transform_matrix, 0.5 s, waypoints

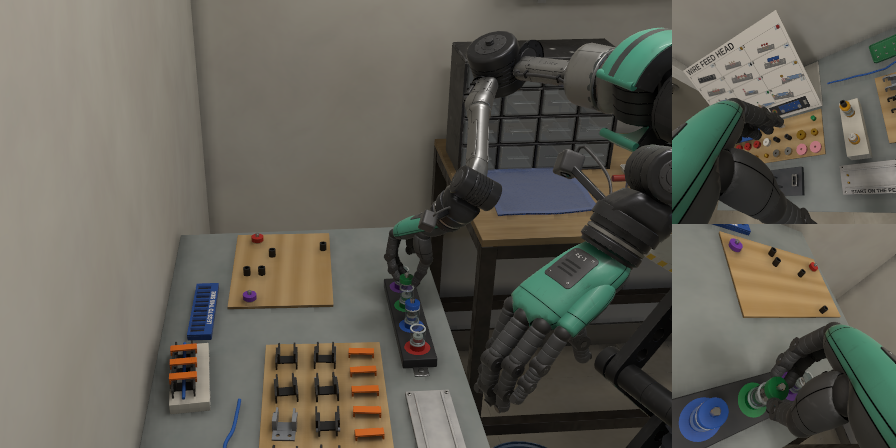R 374 -356 78, 2 -1 -100, 40 -92 2, 17, tips 15 32 124, 24 64 125, 6 63 125, -10 42 56, -22 42 51. L 565 191 321, 0 0 -100, -100 0 0, 96, tips 15 12 123, 21 -106 124, 4 -106 125, -13 -107 122, -28 -104 102. Base. Camera 1029 693 827, -39 -79 -47, -90 44 0
right matrix: 0.918 0.396 0.024 0.374 0.396 -0.918 -0.007 -0.356 0.020 0.016 -1.000 0.078; gripper: 0.017; thumb: 0.015 0.032 0.124; index: 0.024 0.064 0.125; middle: 0.006 0.063 0.125; ring: -0.010 0.042 0.056; little: -0.022 0.042 0.051
left matrix: -0.001 -1.000 -0.002 0.565 -1.000 0.001 -0.002 0.191 0.002 0.002 -1.000 0.321; gripper: 0.096; thumb: 0.015 0.012 0.123; index: 0.021 -0.106 0.124; middle: 0.004 -0.106 0.125; ring: -0.013 -0.107 0.122; little: -0.028 -0.104 0.102
base: 0.000 0.000 0.000

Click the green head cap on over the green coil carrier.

right matrix: 0.918 0.395 0.037 0.374 0.396 -0.918 -0.035 -0.354 0.021 0.047 -0.999 0.074; gripper: 0.002; thumb: 0.016 0.046 0.120; index: 0.023 0.057 0.123; middle: 0.006 0.056 0.122; ring: -0.011 0.042 0.056
left matrix: -0.001 -1.000 -0.002 0.564 -1.000 0.001 -0.002 0.192 0.002 0.002 -1.000 0.321
